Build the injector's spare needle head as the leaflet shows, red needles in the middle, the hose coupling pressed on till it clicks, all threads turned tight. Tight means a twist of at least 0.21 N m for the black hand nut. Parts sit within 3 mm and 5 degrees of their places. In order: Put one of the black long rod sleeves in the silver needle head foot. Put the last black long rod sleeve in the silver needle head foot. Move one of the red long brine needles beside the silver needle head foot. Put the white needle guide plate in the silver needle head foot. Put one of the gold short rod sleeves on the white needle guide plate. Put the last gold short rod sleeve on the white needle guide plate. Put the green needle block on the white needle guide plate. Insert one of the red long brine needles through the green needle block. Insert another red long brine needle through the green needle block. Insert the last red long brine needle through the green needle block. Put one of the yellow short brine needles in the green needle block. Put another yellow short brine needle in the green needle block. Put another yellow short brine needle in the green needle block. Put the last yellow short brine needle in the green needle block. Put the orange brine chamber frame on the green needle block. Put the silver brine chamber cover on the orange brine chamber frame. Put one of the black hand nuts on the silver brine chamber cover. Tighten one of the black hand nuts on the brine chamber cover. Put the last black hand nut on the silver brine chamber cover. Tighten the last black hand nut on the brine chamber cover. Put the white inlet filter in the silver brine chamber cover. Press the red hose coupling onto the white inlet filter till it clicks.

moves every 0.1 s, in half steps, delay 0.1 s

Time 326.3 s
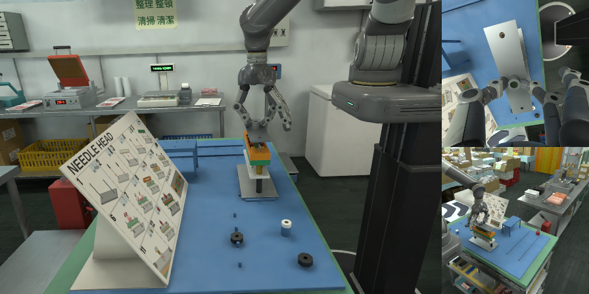C520 R526558463500600501597500474019t500475675i530595676m500517678r470594676e596433421

R500502500
R500504500
R500506500
R501506502
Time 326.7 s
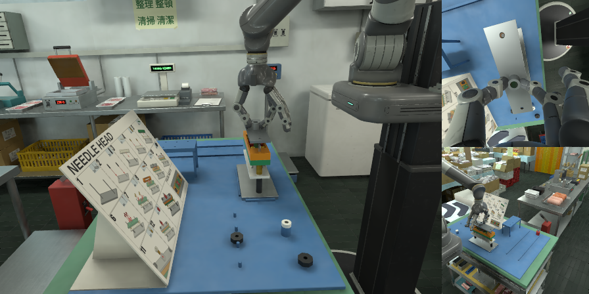C520 R526559463501600501597500474019t500475675i530595676m500517678r470594676e596433421

R501506502
R500506500
R500504500
R500502500
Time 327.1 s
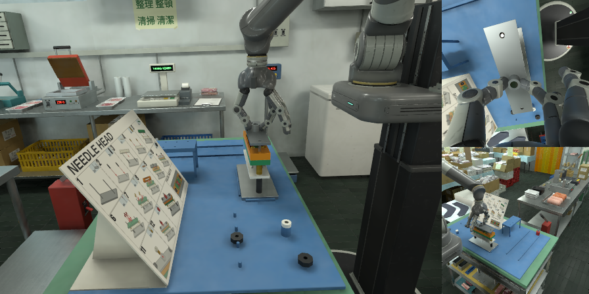C520 R526561463500600501597500474019t500475675i530595676m500517678r470594676e595434421

hold
hold
hold
R501502502
R501508502
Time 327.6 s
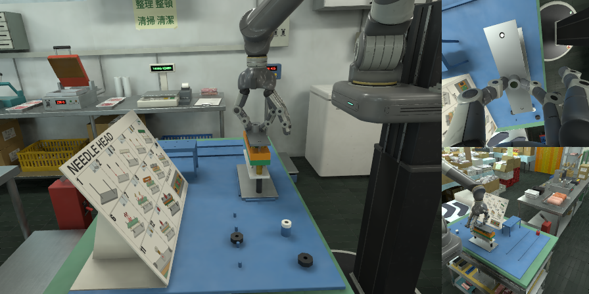C520 R526561463500600501597500474019t500475675i530595676m500517678r470594676e594434421

R500516500
R498520501498500501500
R498518501
R501510502
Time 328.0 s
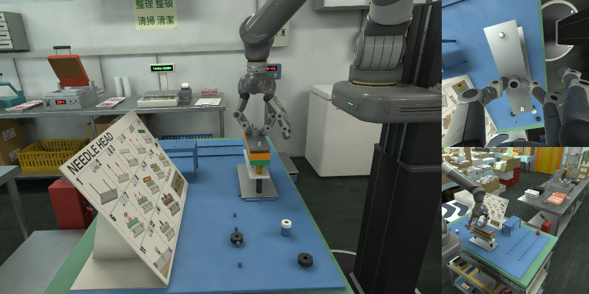C520 R526565463500600501597500474019t500475675i530595676m500517678r470594676e592435421

hold
hold
R500498500
hold
R500500500t500509497m500485494
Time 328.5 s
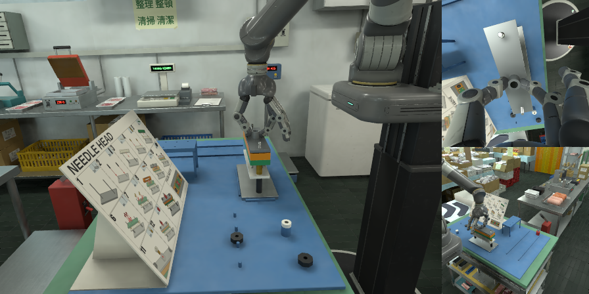C520 R526566463500600500597500474019t500475675i530595676m500517678r470594676e591436420

Rt500503499m500495498
Rt500499500m500501500
Rt500498500m500502500
Rt500497500m500503500
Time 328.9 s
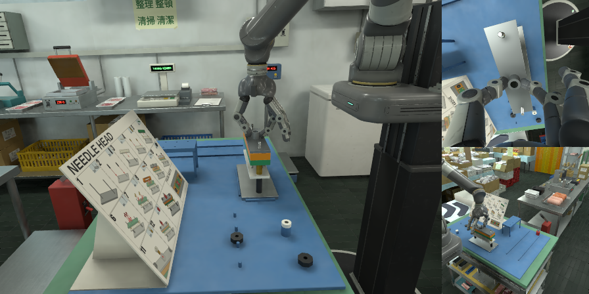C520 R526566463500600500597500474022t500474676i530595676m500519678r470594676e591436420

Rt500496500m500503500
Rt500493500i500514493m500509500r500514493
Rt500496500i500517491r500517491
Rt500499500i500517490r500517490
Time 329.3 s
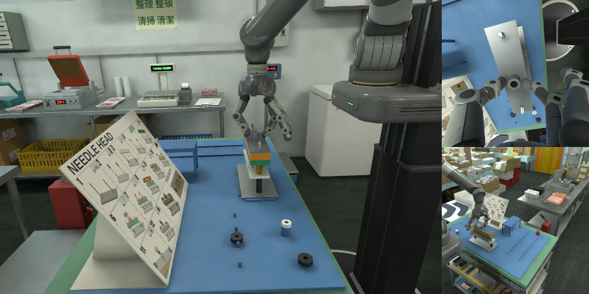C520 R526566463500600500597500474033t500469676i530602673m500525678r470602673e591436420

Ri500516489r500516489
Ri500513490r500513490
Ri500509493r500510492
Ri500505496
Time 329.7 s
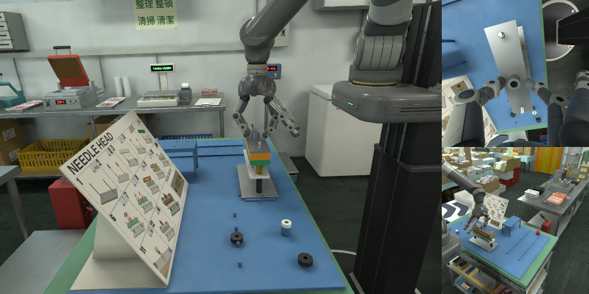C520 R526566463500600500597500474037t500469676i530621660m500529678r470621660e591436420

hold
hold
R500494500
R500486500
R498474494500498500500
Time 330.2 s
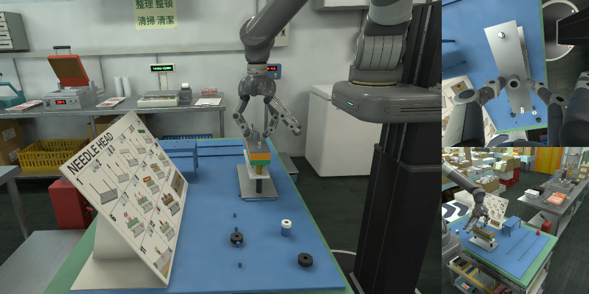C520 R526566463500600500597500474037t500469676i530624658m500529678r470624657e591435421

R495466482500494500500
R489470459500486500500
R484480433500480500500i500501499
R478488409502472499500
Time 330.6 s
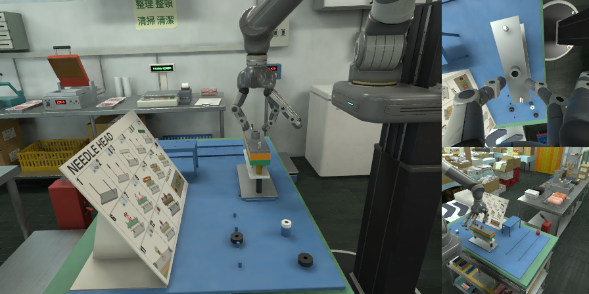C520 R525559458500600500598500479037t500469676i530624658m500529678r470624657e596433421

R472496394500466500500
R471500385499464498500
R470500383499464498500
R472504386498464501500
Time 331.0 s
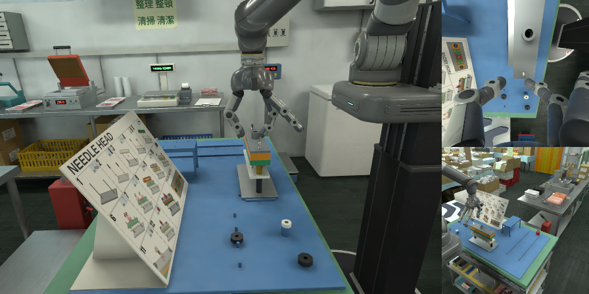C520 R519558436500600501600500503037t500469676i530623658m500529678r470624657e600436416

R473512388498464501500i500502498
R475526399497464499500
R476544410497464499500
R479566422497464502500
